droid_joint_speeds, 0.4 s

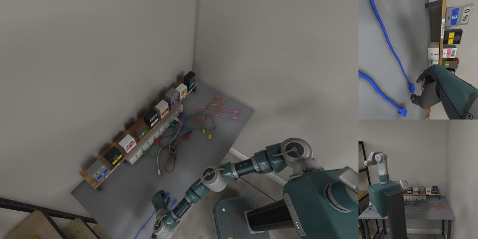R joints 55 2 -78 37 15 -102 69, 582 -161 24, -48 -51 -72, 73 -69 1, 19, tips 15 23 124, 15 71 125, 7 43 74, -10 40 66, -22 39 59. Torso joints 811. Base. Camera 526 45 1119, -6 -55 -83, -99 11 0

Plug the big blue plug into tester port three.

[-0.01, -0.04, 0.01, -0.09, -0.01, 0.05, 0.01, 0.80, 0.000, 0.000, 0.000, 0.000, 0.000, 0.000, 0.000, 0.000, 0.000, 0.000, 0.000, 0.000, 0.000, 0.000, 0.000, 0.000, 0.000, 0.000, 0.000]
